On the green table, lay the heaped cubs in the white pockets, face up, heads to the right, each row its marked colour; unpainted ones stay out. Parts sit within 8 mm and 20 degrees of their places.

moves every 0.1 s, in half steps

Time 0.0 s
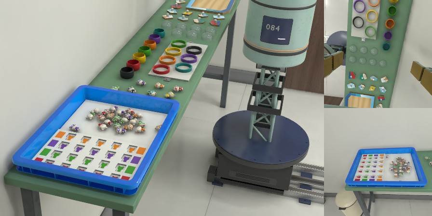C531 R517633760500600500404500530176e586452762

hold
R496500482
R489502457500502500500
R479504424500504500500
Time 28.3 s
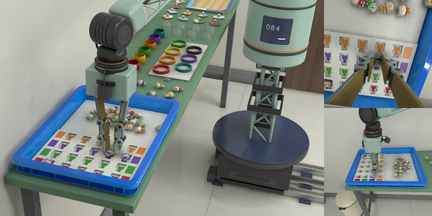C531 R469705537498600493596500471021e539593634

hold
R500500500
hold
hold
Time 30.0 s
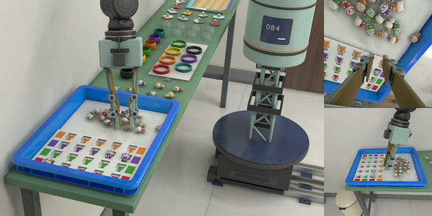C531 R477695555505595469600494498026e536543653

R524502552477476497500
R524504550477478497500
R522506550478478499500
R524510550480478500500
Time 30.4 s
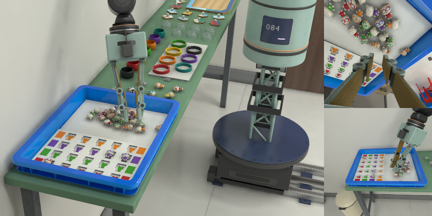C531 R482695565511589455599495515026e532536662

R526512549480480500500
R521516544482484500500
R516514536486488500500
R510510519
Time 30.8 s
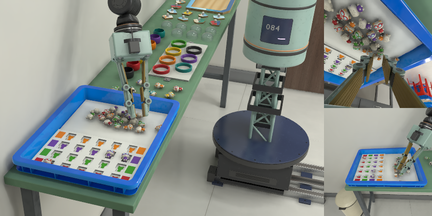C531 R487698575515582445596501527026e527534668

R505506505498496498500
R502502500
hold
hold
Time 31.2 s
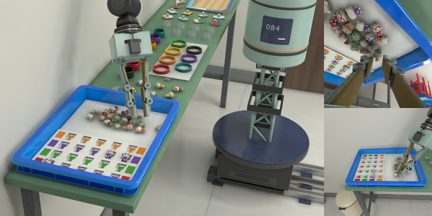C531 R488699577517581443596501529026e526535669

R503508492502500498500
R504518485
R506522483
R505518487
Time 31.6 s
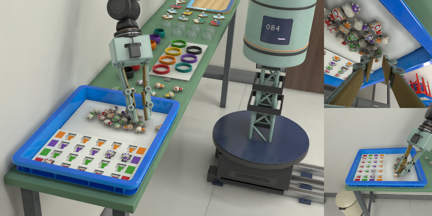C531 R488701575518581444596499529026e526538667

R503512490500500500500
R501512492
R501508494
R502504498500500500492
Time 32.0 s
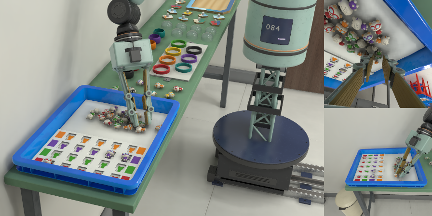C531 R489704573518581444595499530026e526540665

hold
hold
hold
R500498500
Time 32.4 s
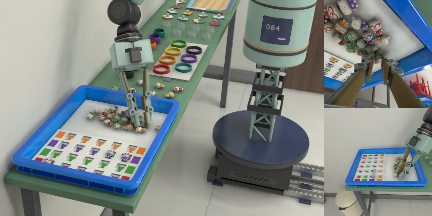C531 R489704573518581444595499530021e526540665

R500484500
R502468502
R518464516
R536474530
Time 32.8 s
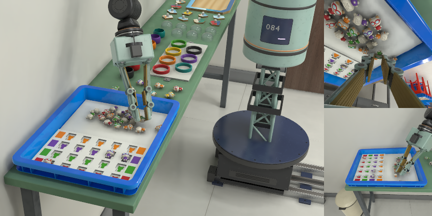C531 R490699574518581444596499530021e528535667

R534504528
R516530512
R502540502
R500526500
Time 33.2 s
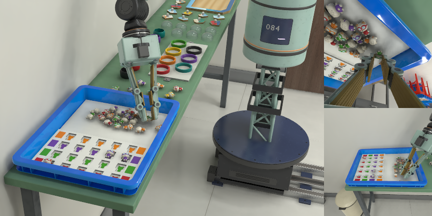C531 R495703577518581444596499529021e528535667

R500508502
R500506500500500500505
hold
hold
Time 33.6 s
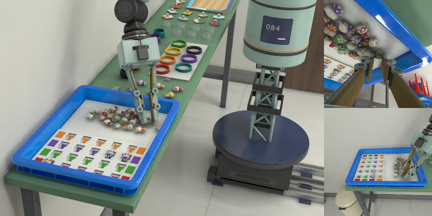C531 R495704577518581444596499530025e527536667

hold
R500496500
R500480500
R502462500
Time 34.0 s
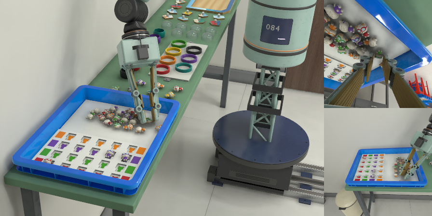C531 R495703577518581444596499530026e528535667

R502462502512502501500
R500476502525504503500
R500488498533504504500
R500492500533506506500
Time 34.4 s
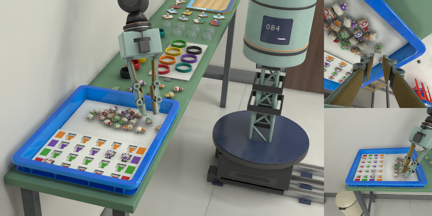C531 R495698578516588455596497527026e533529665

R498494500533506508500
R500498500535506508500
R500502500537506508500
R500504500539506509500
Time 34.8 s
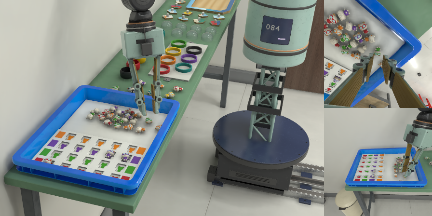C531 R495697578511596475597495523026e540529658

R500504500542508511500
R500508498546510513500
R500514498550510514500
R500514496546508515500
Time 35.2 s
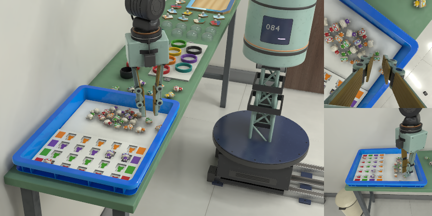C531 R495698578504600504599495515026e547538646

R500512496536506514500
R500508498521504510500
hold
hold
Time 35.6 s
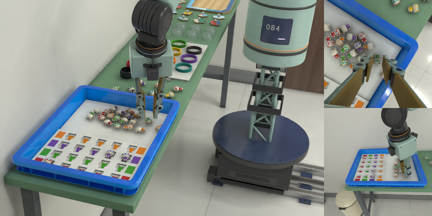C531 R495700577499598521599499512026e551548639

hold
R500502500504498502505
R498506500510498503500
R498514500515498504500
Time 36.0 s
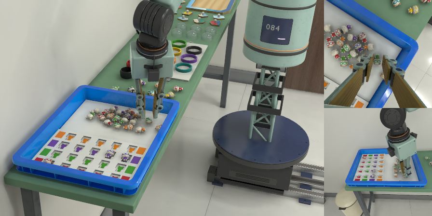C531 R495700577497597524599500512029e552550637

R498522502515498504500
R500524504
R500520504
hold
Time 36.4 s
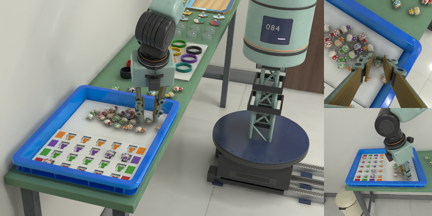C531 R495704578496595530599500513031e552557634

R500504502500500500488
R500500500
hold
hold
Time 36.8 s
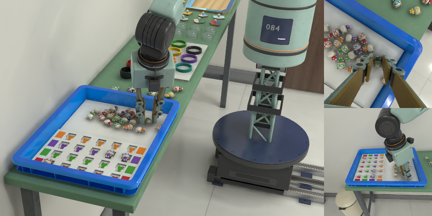C531 R495705578496595530599500513026e552557634

hold
hold
R500496500
R500478500
R496458496500496498500
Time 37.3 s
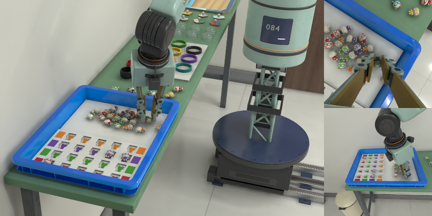C531 R495702578495595530599500513021e552556634

R471448479493474495500
R443456460489450489500
R428472454486434486500
R428486452484428488500
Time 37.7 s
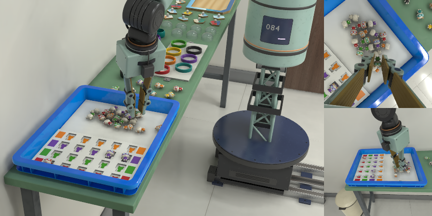C531 R484694571494598521588495548021e549554637

R432494456483426490500
R439496457481426494500
R439498461482428498500
R443498462482428500500
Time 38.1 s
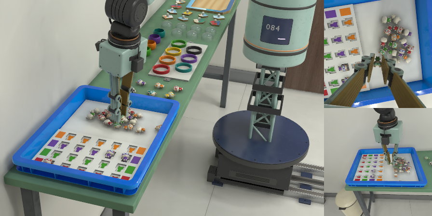C531 R471693562492599507552498586021e543557640

R445500462484428502500
R445502464485428506500
R445502464485430508500
R445502464485430510500
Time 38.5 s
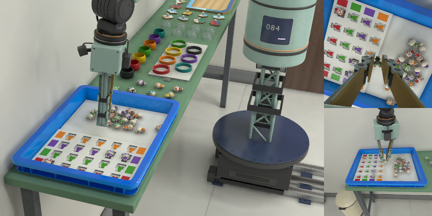C531 R462693556490599495509506599021e538560643

R445504464485430512500
R445506464486432514500
R445504464486434516500
R445508462486434520500
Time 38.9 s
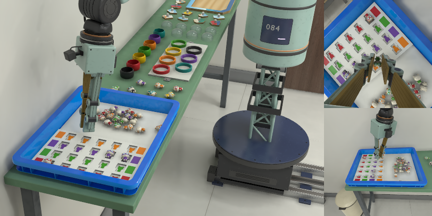C531 R449693547488597480456513589021e533565645

R443512462486434522500
R439512459487434524500
R432514454487434526500
R428522450487434528500
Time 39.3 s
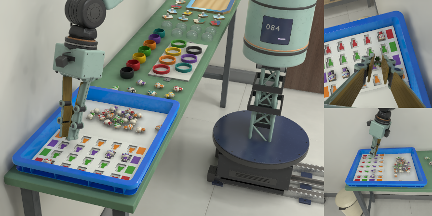C531 R437695539485593467418507557021e527577647

R439524459489448523500
R454524469490466517500
R476514481493484511500
R489506489495494507500
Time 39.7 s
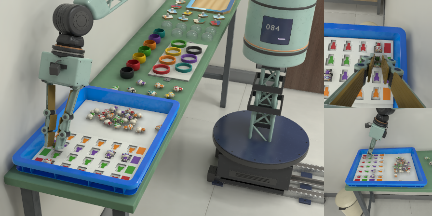C531 R429699533485591461407501537021e523595648

R498502496
R500500500
hold
R500500500
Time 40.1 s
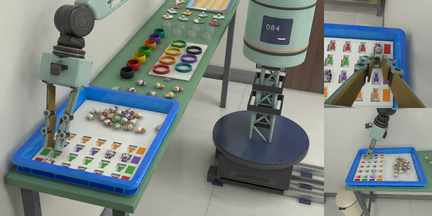C531 R429699533484590459407500537021e523592648

R500510498500502500500
R500522498500504500500
R500526498
R500520500
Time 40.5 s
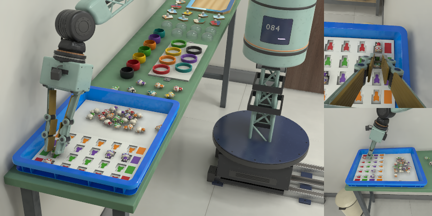C531 R429703533483590460408500539021e523595648

hold
R500504500500500500512
R500500500
hold
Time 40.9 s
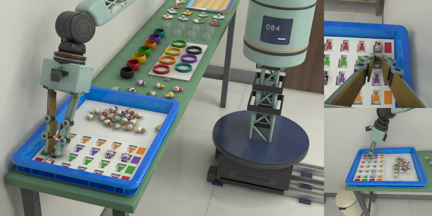C531 R429704533483590460408500539026e523596648

hold
hold
hold
R500498498
R500482500
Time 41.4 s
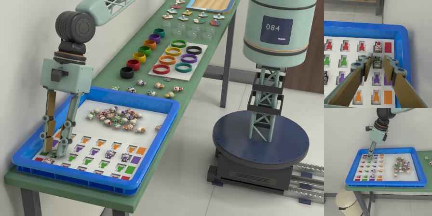C531 R429704533483590460408500539033e523596648

R500462504
R512450535509502495500
R526454569519506490493
R535470595528508485500
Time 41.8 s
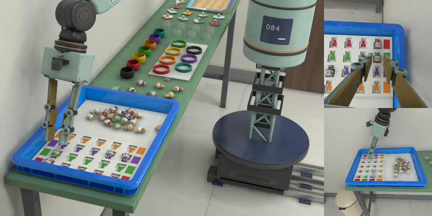C531 R430697537484591463408500540033e524583649

R539480606536508480500
R539498608540508477500
R539506610542510477500
R539512610542510479500
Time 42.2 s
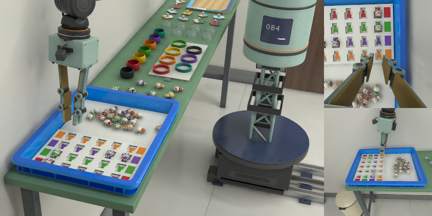C531 R439693561495599487412502547026e524576651

R536524602538508481500
R532530585531506486500
R521530560523504491500
R512522531
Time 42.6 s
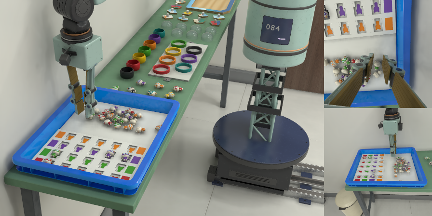C531 R445698578503600505414500551026e523579652

R505512511
R502500504504500498500
hold
hold
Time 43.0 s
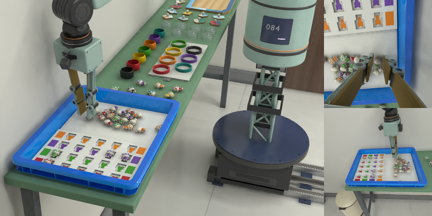C531 R445700579505600508414500551026e522582651

R500508504502502500500
R503518506502504498500
R503524506
R500518504
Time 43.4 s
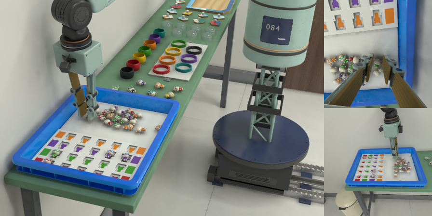C531 R446703580506599509415500553026e522585651

R500516502
R500514500
R500510500
R500502500500500500493
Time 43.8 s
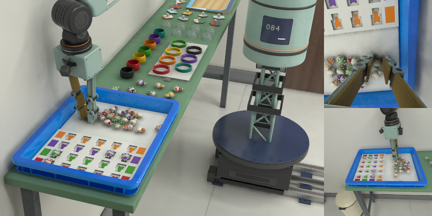C531 R446706580506599509415500553026e522587651

hold
R500500500
hold
R500498500
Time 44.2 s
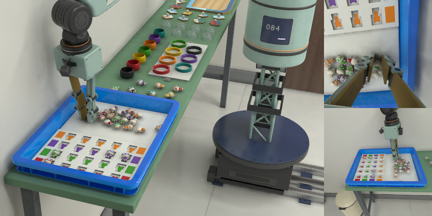C531 R446706580506599509415500553021e522587651

R500482500
R500462496498500502500
R497448472489496505500
R495450444479492507500
